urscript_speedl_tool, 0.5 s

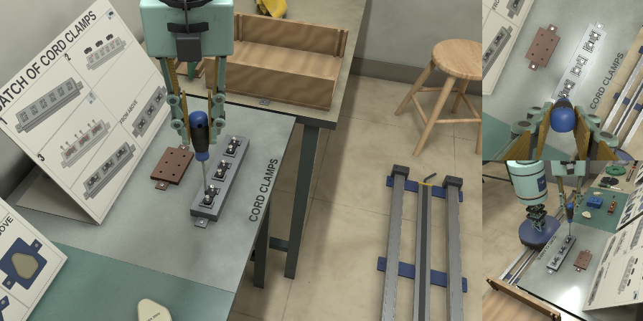R -70 504 571, 0 100 0, 100 0 4, 32. Camera 726, 0 71 70, 100 0 0

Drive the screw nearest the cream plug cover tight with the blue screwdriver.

speedl(in_tool([-0.003, 0.005, 0.000, -0.01, 0.00, -1.51]), a=5)
rq_move(255)
